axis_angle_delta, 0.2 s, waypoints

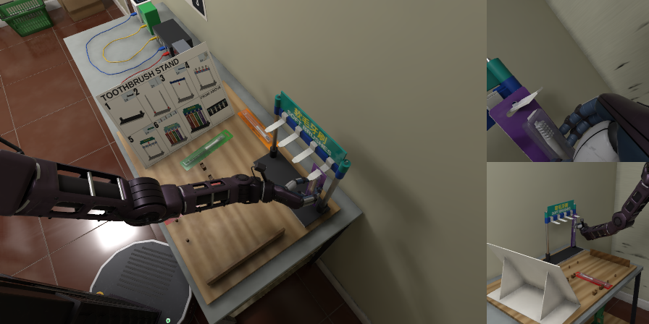R 382 -655 202, 73 -66 -16, -67 -74 1, 23, tips 12 21 104, 19 61 105, 5 52 105, -8 36 47, -19 35 42. Base. Camera 14 -584 893, 49 17 -86, 27 -96 -4

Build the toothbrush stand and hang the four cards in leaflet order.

position: -0.1 0.2 -0.1; rotation: 0.69 0.56 -0.46 0.4; gripper: 4.2; thumb: 0.0 -0.8 0.0; index: 0.0 0.7 0.0; middle: 0.0 1.4 -0.1; ring: 0.0 -0.1 0.3; little: 0.1 -0.1 0.3
base: 0.0 0.0 0.0
